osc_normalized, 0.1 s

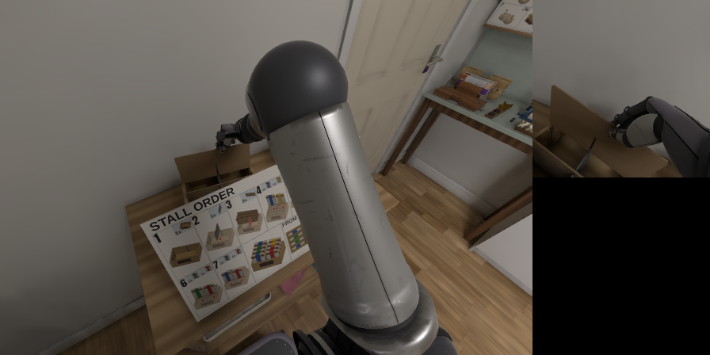R 612 -155 222, 15 44 -89, 99 -12 11, 0, tips 13 34 105, 20 45 106, 5 44 105, -8 36 47. Base. Head -29 49. Camera 120 -39 649, 58 -32 -75, -48 -88 0

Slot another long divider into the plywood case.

[0.000, -0.001, -0.027, 0.000, 0.000, 0.000, 1.00, 0.000, 0.000, 0.000, 0.000, 0.000, 0.000, 0.000, 0.000, 0.000, 0.000, 0.000, 0.000, 0.000, 0.000, 0.000, 0.000, 0.000]
